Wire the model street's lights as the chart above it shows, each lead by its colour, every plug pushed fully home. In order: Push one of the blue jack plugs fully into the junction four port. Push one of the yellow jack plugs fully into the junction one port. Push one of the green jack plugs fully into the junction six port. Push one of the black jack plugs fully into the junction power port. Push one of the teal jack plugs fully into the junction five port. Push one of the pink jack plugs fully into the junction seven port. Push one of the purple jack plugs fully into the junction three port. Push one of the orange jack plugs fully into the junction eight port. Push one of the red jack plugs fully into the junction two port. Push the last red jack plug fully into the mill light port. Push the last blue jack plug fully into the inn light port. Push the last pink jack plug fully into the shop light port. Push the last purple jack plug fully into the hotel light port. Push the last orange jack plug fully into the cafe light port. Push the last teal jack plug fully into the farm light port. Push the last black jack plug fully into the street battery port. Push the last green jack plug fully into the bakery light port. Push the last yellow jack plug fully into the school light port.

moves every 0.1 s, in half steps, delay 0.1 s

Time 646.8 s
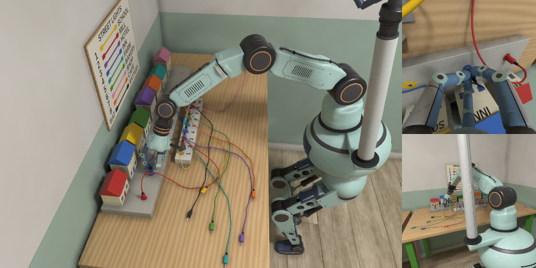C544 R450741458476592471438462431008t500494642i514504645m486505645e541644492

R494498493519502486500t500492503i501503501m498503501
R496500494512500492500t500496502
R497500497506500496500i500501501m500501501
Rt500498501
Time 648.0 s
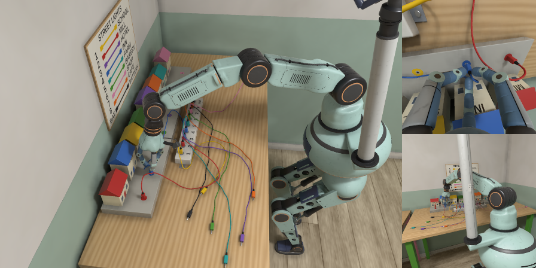C544 R448737457486598484435479427011t500487646i512507647m489506647e538652487

R500502500t500512494i485491490m516491490
R500506500t500518489i477487482m524487482
R500510500t500514492i481490486m520490486
R500514500t500512494i482491489m518490488
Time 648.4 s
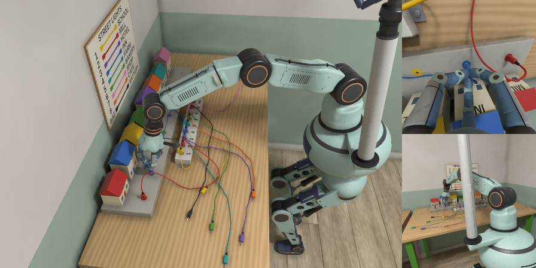C544 R448737457486598484435479427001t500492644i508503645m493503645e538652487

R500516500t500513493i480490487m520489486
R500520500t500514492i480489486m521489485
R502522501
R503524499t500513493i481490487m520489486
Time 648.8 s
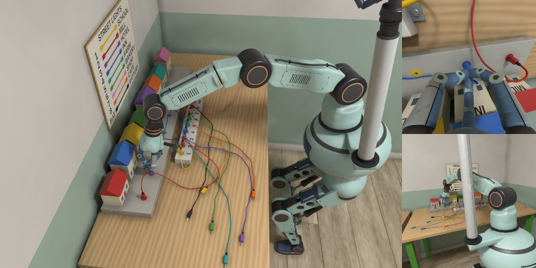C544 R448738457486598484435478427000t500493644i508504645m493504645e538652487

R503522499
R504518502t500512493m519489487
R501518503i482490488
R498518504t500511494m518489488
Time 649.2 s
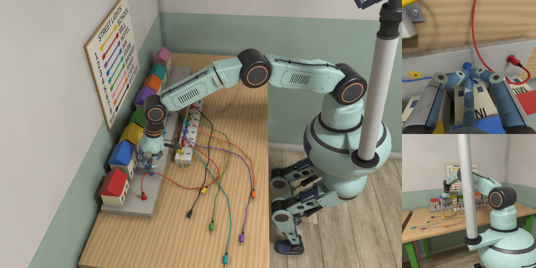C544 R448739457485598484435478427000t500493644i508504645m493504645e538652487

R499518502
R500518500t500510494i483491489m518490488
hold
hold
R500508500t500508495i485492490m515491490
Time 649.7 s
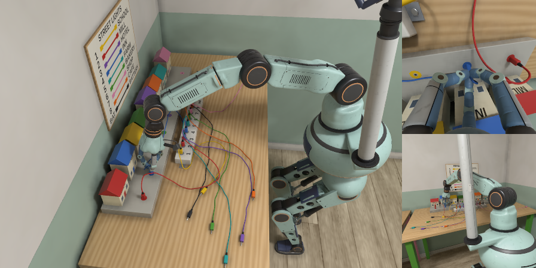C544 R448739457485598484435478427000t500493644i508504645m493504645e538653487

R500500500t500499499i495498496m505497496
R500498500t500489501i507505500m493504500
R502496501t500486502i511507501m489507501
Rt500487503i511508502m488508502
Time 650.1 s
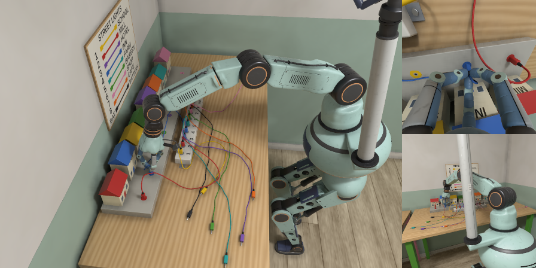C544 R448739457486598484435479427009t500486645i511506644m490505645e538653487

Rt500494502i507504502m492505502
Ri502502501m497502501
hold
R500496500
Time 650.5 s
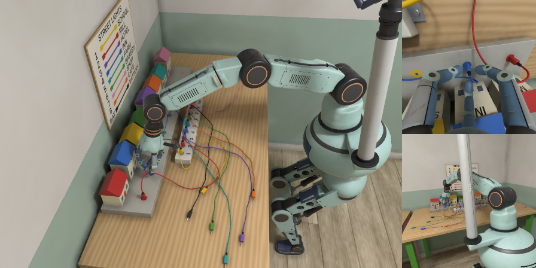C544 R448738457486598484435479427029t500477647i519511647m480511647e538652487

R503480503
R509460510
R522438524503500499500
R537422541505498498500
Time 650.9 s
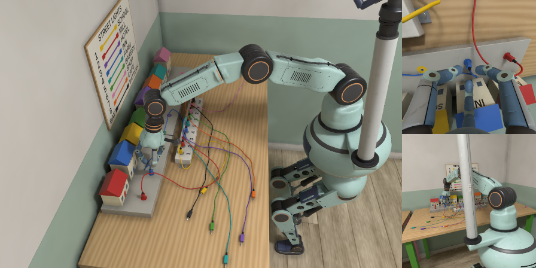C544 R450732459486598484435479427029t500477647i519512647m480511647e539649488

R555430561508496497500
R569446578510494496500
R578466588514492493500
R582478590516490492500
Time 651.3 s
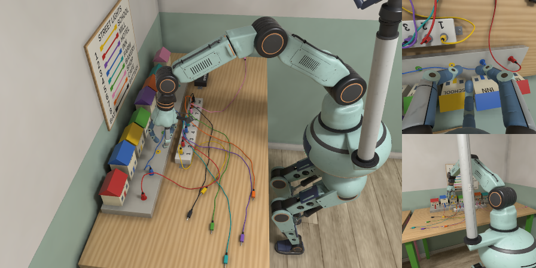C544 R463718474488599490437485424029t500477647i519512647m480511647e549629494

R584484591516490492500
R584484591518490492500
R581484592518490492500
R583484592521490491500
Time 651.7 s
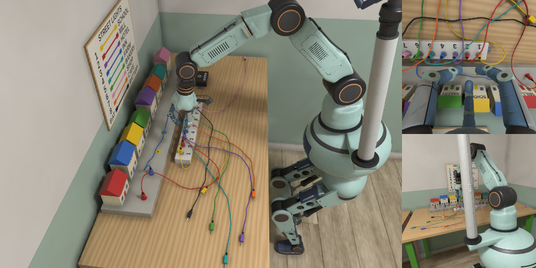C544 R482715494493600501443497418029t500477647i519512647m480511647e561614501

R580488594521488491500
R577490597521488491500
R571496601522488489500
R564500606523488490500
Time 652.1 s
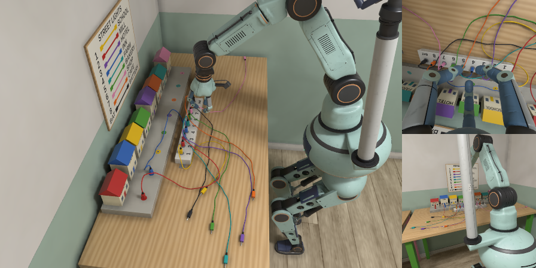C544 R499712516497599515450512414029t500477647i519512647m480511647e573604506

R555506609523488490500
R551510614523488490500
R547512617523488492500
R546514614523488492500
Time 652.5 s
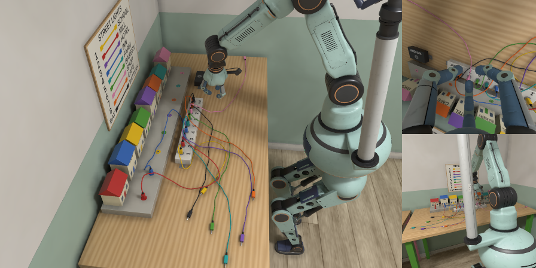C544 R512713540501595531460529413029t500477647i519512647m480511647e579601511

R546514614525488491500
R546514614525488491500
R545514616523486492500
R545514616523486492500
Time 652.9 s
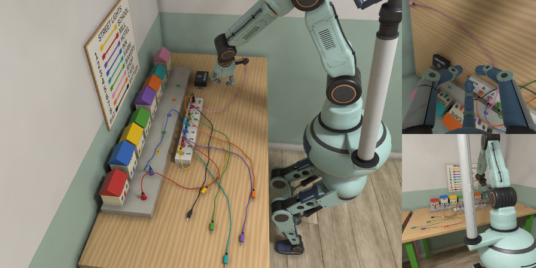C544 R522716566503589546471545416029t500477647i519512647m480511647e580600516

R547514617523488492500
R547514617525488493500
R547514617523488492500
R546514614522488494500
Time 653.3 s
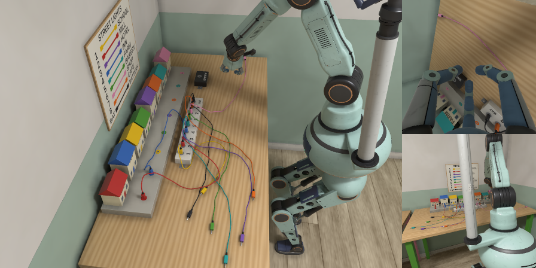C544 R533718592503580560482560422029t500477647i519512647m480511647e579602523

R546516614522490494500
R547514617520490493500
R547514617520490493500
R547514617518490494500
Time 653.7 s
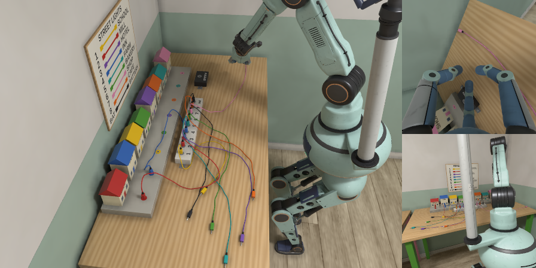C544 R543721617501570571491571430029t500477647i519512647m480511647e578606534

R545516616518490494500
R544524613517490496500
R540544598515492495500
R535562579512494496500
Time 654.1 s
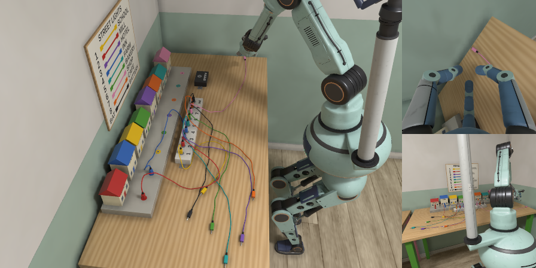C544 R553726642499562579499579438029t500477647i519512647m480511647e578613548

R520566547510496497500
R505558519
R496540509
R495524511502498501500
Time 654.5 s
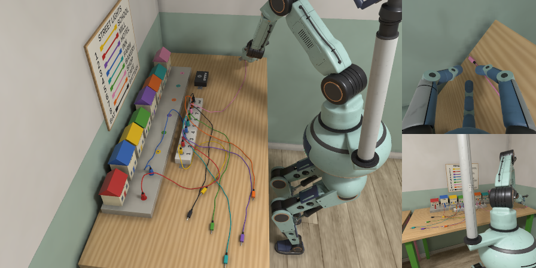C544 R556738651498558581502582442029t500477647i519512647m480511647e575625560

R496512509
R498504506
hold
R499502502
hold
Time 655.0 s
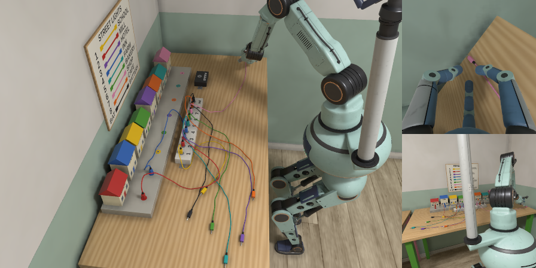C544 R555740652497557582502582443029t500477647i519512647m480511647e574628562

hold
R500512526t500501500i499499500m501499500
R500524554
R501528565
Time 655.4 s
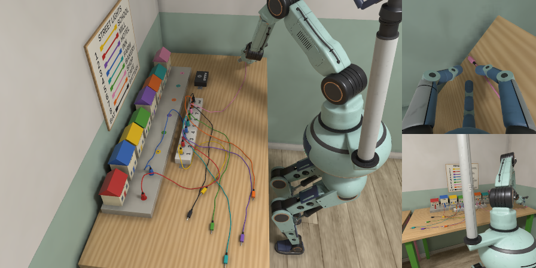C544 R555742655497557582502582443029t500478647i519511647m481511647e574630564

R502526559
R500524537
R500522515
R500520504
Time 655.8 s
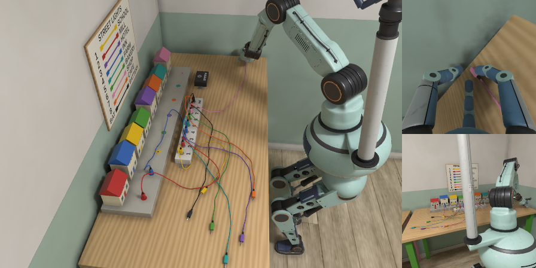C544 R555748667497558582502582443027t500478647i518511647m481511647e575639571

R499514502
R500510500
hold
hold
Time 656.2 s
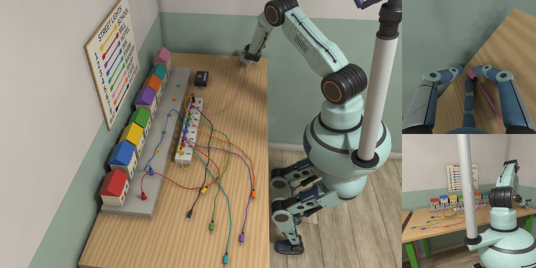C544 R555751668497557582502582443027t500478647i518510647m481510647e574642573

R500504500i501501500
R500506500
Rm500501500
Rm500502500
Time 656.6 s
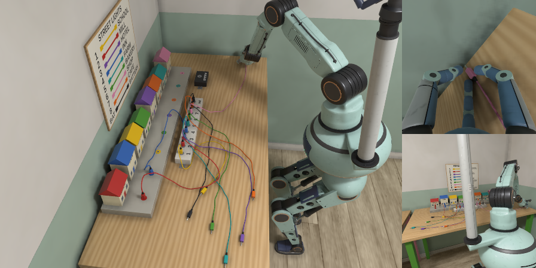C544 R555751667497557582502582443026t500478647i518509646m482509646e574642573

hold
Ri501503501m500503500
Rt500506500i497500501m504500501
R500502500
Rt500506499i496499500m504499500
Rt500506499i495499500m505498500
R499502497t500506500i495499500m505498500
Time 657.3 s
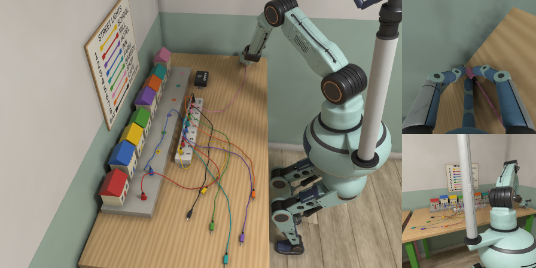C544 R555752667497557582502582443017t500485647i515507646m485508647e574642573

R499502497i496499500m505498500
Rt500500499i499500500m502500499
Rt500504497i492497496m508496495
Rt500510494i485493491m515492490
